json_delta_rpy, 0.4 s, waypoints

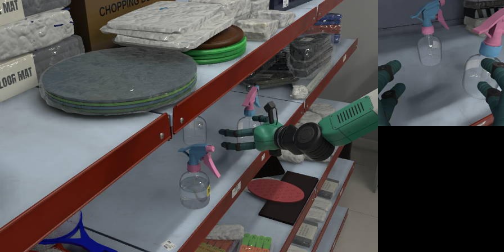R 392 -382 88, 38 -89 -26, -92 -39 0, 108, tips 18 -62 147, 18 62 147, -18 62 146, -18 -62 147. Camera 806 671 666, -22 -87 -44, -96 26 -3

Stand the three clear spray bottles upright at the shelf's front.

{"arm": {"position": {"x": 63.6, "y": -19.4, "z": 4.0}, "rotation": {"roll": 0.1, "pitch": -0.2, "yaw": -7.5}, "thumb": {"thumb_x": 0.0, "thumb_y": -0.4, "thumb_z": -0.2}, "index": {"index_x": 0.0, "index_y": 0.3, "index_z": -0.1}, "middle": {"middle_x": 0.0, "middle_y": 0.0, "middle_z": -0.1}, "ring": {"ring_x": 0.0, "ring_y": 0.0, "ring_z": -0.3}}}
